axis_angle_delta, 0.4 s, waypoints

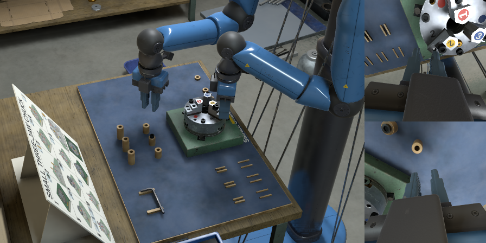R 449 -112 85, 0 0 -100, 71 -71 0, 22. L 282 44 140, 0 -1 -100, -47 -88 1, 20. Base. Camera 892 1208 1250, -29 -69 -66, -93 35 4

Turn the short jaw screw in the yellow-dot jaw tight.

right position: 0.0 0.0 0.0
left position: 2.6 -1.6 0.0; rotation: 0.01 -0.02 1.00 2.7
base: 0.0 0.0 0.1
